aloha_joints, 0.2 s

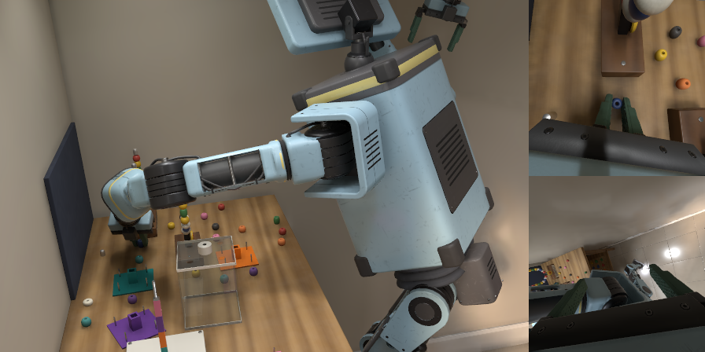R joints 162 -2 26 125 23 110 79, 31 -380 483, 35 0 -94, -77 -57 -28, 110. L joints 103 38 -108 65 -63 44 132, 642 247 18, 25 -43 -87, -87 -49 -1, 17. Torso joints 450. Base. Camera -442 1252 765, 51 -78 -37, -85 -52 -6
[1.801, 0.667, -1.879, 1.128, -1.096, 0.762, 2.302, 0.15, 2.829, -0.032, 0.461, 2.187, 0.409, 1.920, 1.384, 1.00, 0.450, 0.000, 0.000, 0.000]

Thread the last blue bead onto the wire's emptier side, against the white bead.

[1.817, 0.676, -1.877, 1.142, -1.096, 0.779, 2.299, 0.00, 2.830, -0.031, 0.461, 2.187, 0.409, 1.920, 1.384, 1.00, 0.450, 0.000, 0.000, 0.000]
